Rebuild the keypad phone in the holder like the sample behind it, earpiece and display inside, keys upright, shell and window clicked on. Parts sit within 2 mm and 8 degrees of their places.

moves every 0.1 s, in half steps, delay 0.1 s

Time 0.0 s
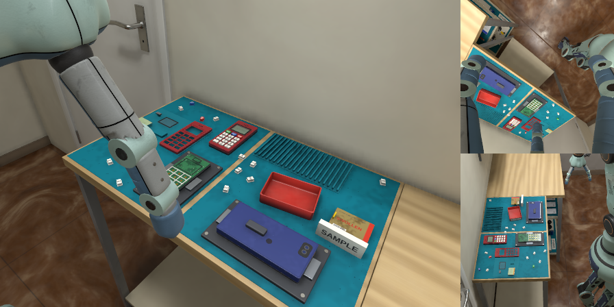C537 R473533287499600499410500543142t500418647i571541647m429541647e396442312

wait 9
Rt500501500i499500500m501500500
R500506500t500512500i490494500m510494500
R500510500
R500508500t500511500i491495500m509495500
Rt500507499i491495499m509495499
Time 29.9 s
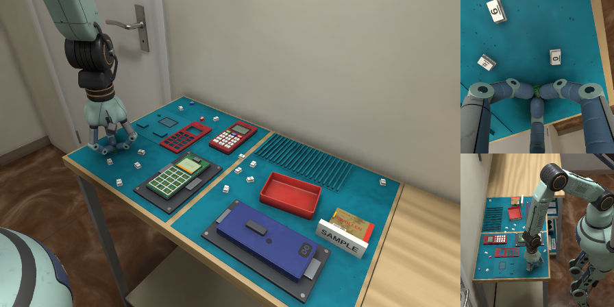C537 R431615402500600500400500503010t500486633i510506633m490506633e430473367

R502480500t500506497i493495496
R506468497i493495495m507496495
R517460492500502500500t500507496i492494494m508495495
R536458479t500508495i491494493m508495494
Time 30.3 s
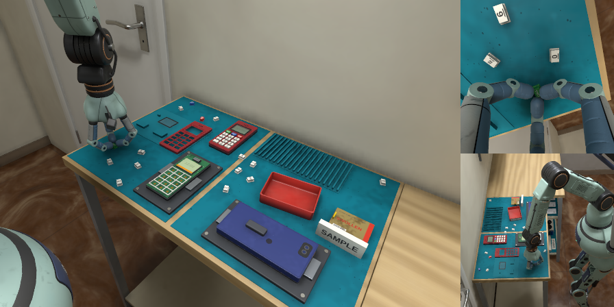C537 R431611401500600500400500504009t500486633i510506633m490506632e430470364

R557464467498502500500
R572476461
R581490455500504500500
R585496454
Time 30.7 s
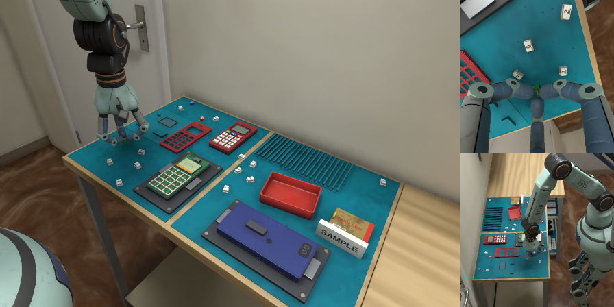C537 R443603395500600500400500505009t500486633i510506633m490506632e436464356

R585500454500502498500
R585500454498504498500
R581502455
R566506464
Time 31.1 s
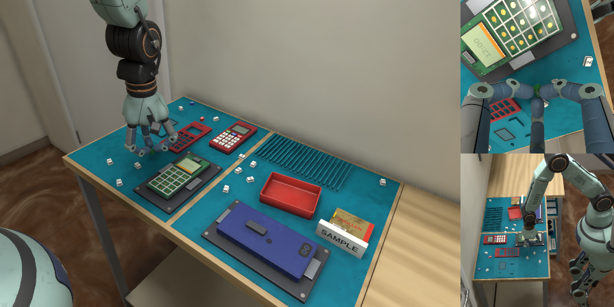C537 R461603385499600500400499508009t500486633i510506633m490506632e446462351

R549514473500502498500
R528518485
R511518493
hold
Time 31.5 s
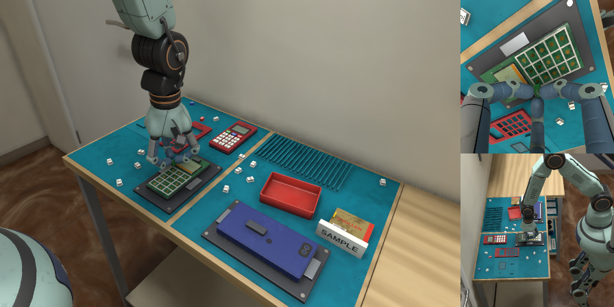C537 R472605378500600500400500509009t500486633i510506633m490506632e453464349

R500502500500500500500
hold
hold
R500506500500496500500i491493493m508494494
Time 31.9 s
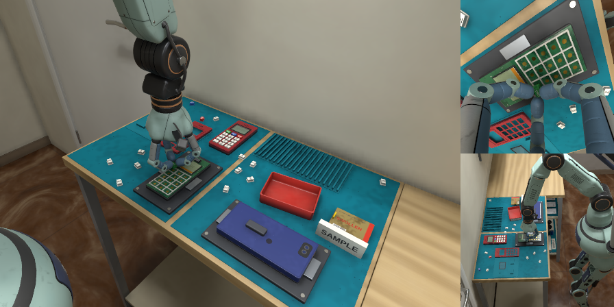C537 R473607378500600500400500509009t500486633i510506633m490506632e454465349

R498510500500494500500
R498510500500492500500
R500510500500494500500
R500508500500496500500
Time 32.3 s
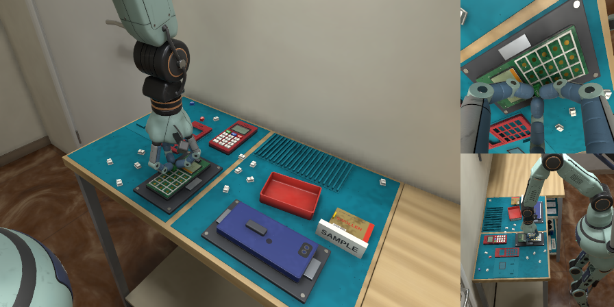C537 R472608378500600500400500505009t500486633i511506633m490506632e454466350

R500504500500496500500t500506496i493494495m506495496
Rt500502499i498498499m502498499
R500502500t500499500i501501500m499501500
Rt500497500i503502500m497502500
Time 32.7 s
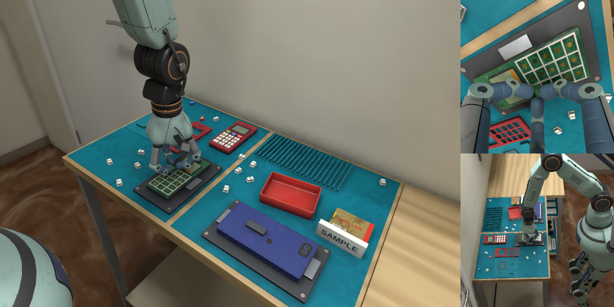C537 R472609378500600500400500502009t500486633i511506633m490506633e455467351

Rt500496500
Rt500498500i503502500m496502500
hold
hold
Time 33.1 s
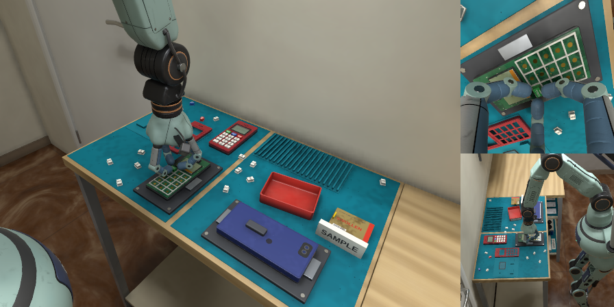C537 R472609378500600500400500502016t500483633i513508633m487508633e455467351

Rt500497500i504502500m496502500
R500494500
R500490500
hold
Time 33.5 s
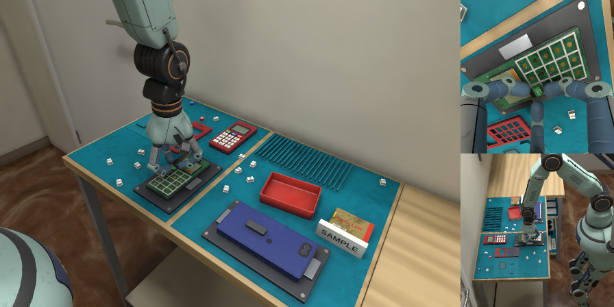C537 R472609378500600500400500502023t500481633i517510633m483510633e455466351

hold
hold
R500492500
R498482500500502500500
R496476498500508500500
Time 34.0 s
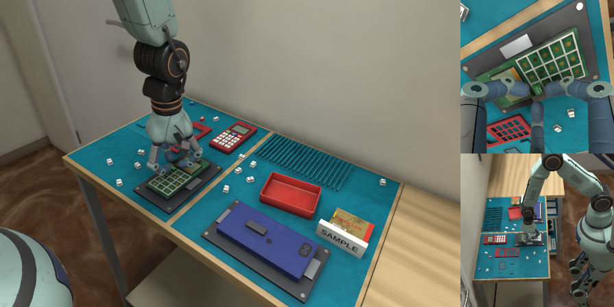C537 R472608378500600500400500502024t500480633i518510633m483510633e454465350

R494476497500520500500
R490484499500542500500
R484494496500560500500
R478500496500574502500
